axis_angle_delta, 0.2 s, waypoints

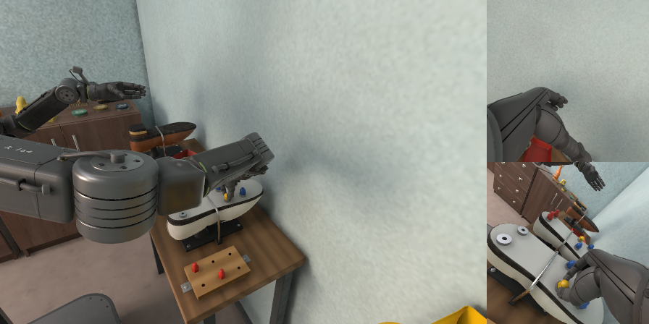R 558 -273 136, 0 0 -100, 14 99 0, 4, tips 13 27 104, 13 51 105, 5 36 60, -8 34 54, -18 33 48. L 497 202 301, 51 -85 -9, -86 -52 2, 81, tips 13 10 103, 18 -89 104, 3 -89 105, -11 -90 102, -24 -88 86. Base. Camera 238 -736 592, 53 66 -53, 79 -61 3

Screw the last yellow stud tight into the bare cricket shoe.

right position: -0.1 -0.1 0.0; rotation: -0.01 0.00 -1.00 29.4; gripper: 0.0; thumb: 0.2 1.6 -0.6; index: 0.3 -1.5 -0.6; middle: 0.0 0.0 -0.2; ring: 0.0 0.0 -0.2; little: 0.1 0.1 -0.1
left position: 0.0 0.0 0.0; rotation: 0.11 -0.99 -0.08 0.1
base: 0.0 0.0 0.0
